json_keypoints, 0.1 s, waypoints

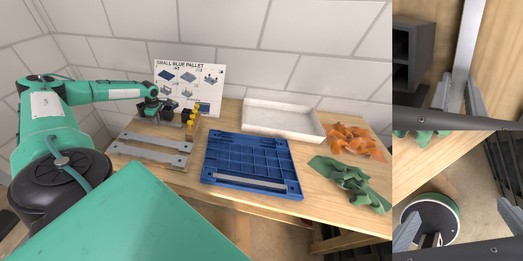R 549 -371 1045, 0 0 -100, 0 -100 0, 110. L 477 637 824, 0 0 -100, -91 -42 0, 20. Base. Head 39 46. Camera 110 52 1425, 54 44 -72, 63 -78 0
{"right": {"points": [549.1, -370.7, 1165.0, 549.1, -305.9, 1044.9, 549.0, -435.8, 1045.1]}, "left": {"points": [477.4, 637.2, 944.4, 459.2, 628.9, 824.4, 495.1, 645.3, 824.3]}, "base": [0.0, 0.0, 0.000], "head": [0.681, 0.800]}

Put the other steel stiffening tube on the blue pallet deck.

{"right": {"points": [549.2, -371.7, 1164.7, 549.0, -306.8, 1044.7, 549.0, -436.8, 1044.8]}, "left": {"points": [477.6, 635.3, 944.9, 467.7, 631.2, 825.0, 485.9, 639.6, 824.9]}, "base": [0.0, -0.1, 0.000], "head": [0.669, 0.802]}
